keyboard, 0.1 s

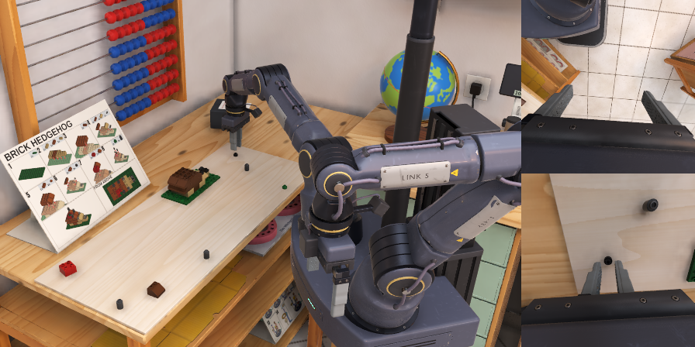R -70 970 1876, 0 100 0, -48 0 -88, 21. L 119 683 805, 0 100 0, 26 0 -97, 110. Base. Camera 1021, 1 50 87, 100 -1 0

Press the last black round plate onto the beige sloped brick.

R> f6
